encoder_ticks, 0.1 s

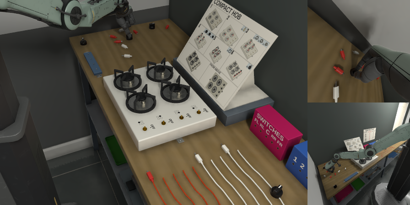R joints 33 47 38 9 -46 -41, 753 -409 849, -1 -29 -96, 100 -2 0, 0, tips 19 43 148, 22 67 151, 8 52 86, -13 49 77. Torso joints 677. Base. Camera -621 -313 1559, 76 -12 -64, -15 -99 1
2423,2579,2486,2154,1526,1576,0,19,43,148,22,67,151,8,52,86,-13,49,77,677,0,0,2048

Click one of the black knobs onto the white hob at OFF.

2423,2580,2482,2154,1528,1575,0,21,59,143,25,51,145,8,52,82,-13,49,74,677,0,0,2048
